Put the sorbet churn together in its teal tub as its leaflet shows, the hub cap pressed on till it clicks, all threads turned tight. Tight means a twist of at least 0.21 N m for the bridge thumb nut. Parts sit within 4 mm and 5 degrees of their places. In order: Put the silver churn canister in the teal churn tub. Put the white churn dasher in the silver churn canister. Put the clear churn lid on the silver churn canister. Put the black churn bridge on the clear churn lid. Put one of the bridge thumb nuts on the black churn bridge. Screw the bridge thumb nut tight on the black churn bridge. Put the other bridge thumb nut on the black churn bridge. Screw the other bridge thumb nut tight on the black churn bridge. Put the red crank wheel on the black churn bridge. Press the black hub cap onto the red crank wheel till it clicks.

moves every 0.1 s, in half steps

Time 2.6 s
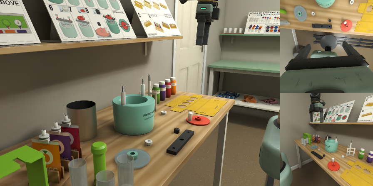C516 R556517460494600498540505591110e650457465

hold
hold
R499498498501504502500
R496492495500512503500
R495488494500520506500
R492486491499526508500
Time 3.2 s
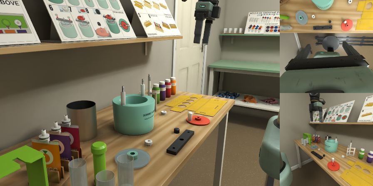C516 R555516459491600498548506588110e651456463

R490484485498532510500e510486465
R486480483496540511500e509482455
R482480482495546512500e506484452
R479480481493550514500e504484449
R473482478493554514500e501482446
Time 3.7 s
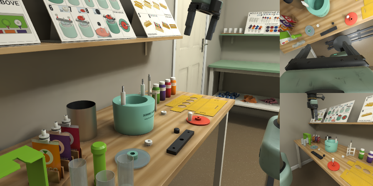C516 R550510454479598501580517558110e653452451

R469486476490558513500e494482444
R463492476487562516500e489484441
R459496477485564516500e482484442
R456502480483566514500e474486446
R452508484481568514500e470488450
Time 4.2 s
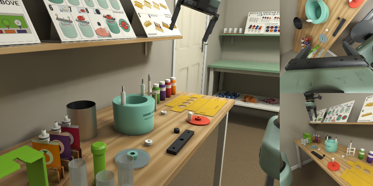C516 R539509447467594505594533498110e649447435

R451514486478568514500e464488455
R450520491474568512500e459490462
R449526496472568514500e456494467
R450530501471566512500e454496474
R453532504472564511500e453496482
